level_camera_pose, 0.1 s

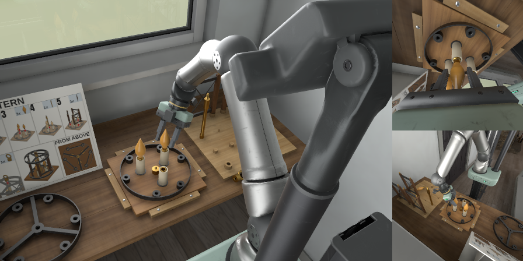R -24 833 860, -27 87 -40, 84 0 -54, 45. Camera 1719, 6 67 74, 100 -10 0
R494708465473587460584500446045

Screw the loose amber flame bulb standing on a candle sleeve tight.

R494708465489594468595501469045
